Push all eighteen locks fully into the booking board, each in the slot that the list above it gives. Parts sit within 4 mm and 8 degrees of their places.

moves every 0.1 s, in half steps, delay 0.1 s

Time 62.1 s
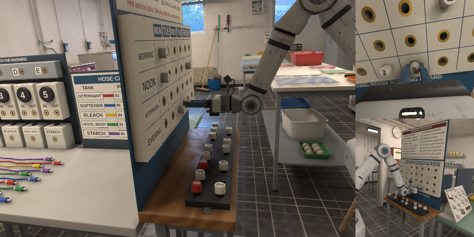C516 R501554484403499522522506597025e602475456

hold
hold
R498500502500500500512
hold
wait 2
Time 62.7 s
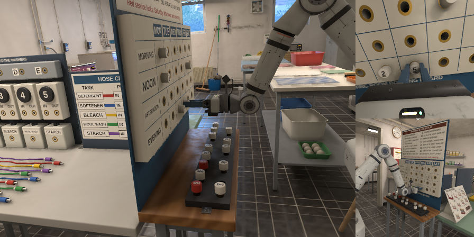C516 R500554485402499522522506597029e602475456

hold
hold
R510500498498502494507
R526500493493502482500
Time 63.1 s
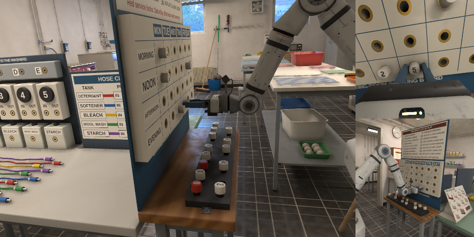C516 R500554485403499522522506597042e602475456

R539498486489502472500
R543498482485504469500
R537502472485502465500
R530506457484500463500
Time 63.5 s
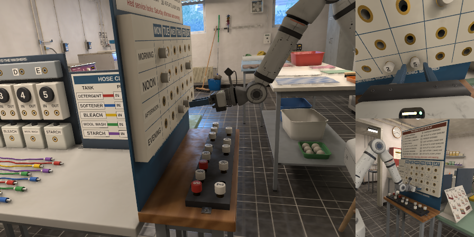C516 R508554482405519524526510596044e612468452

R524506443484498463500
R517508429484494463500
R511512419486492463500
R506514412486490463500
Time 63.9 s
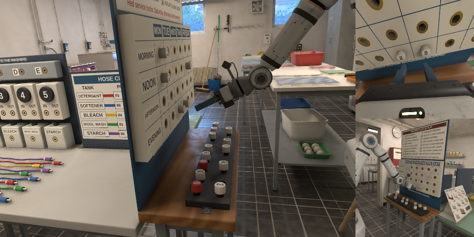C516 R512556470413546518526513596044e623461445

R502518406488490462500
R498520404489490464500
R496524400490488462500
R494524400492488462500
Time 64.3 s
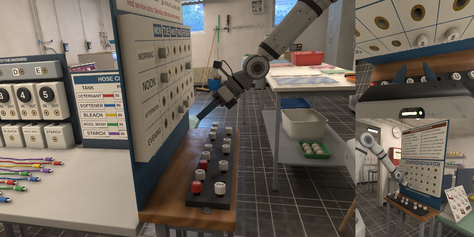C516 R512560451426567508524514596044e626460439

R494526400494490462500
R492528402494490462500
R492532410494492460500
R491532418496492460500
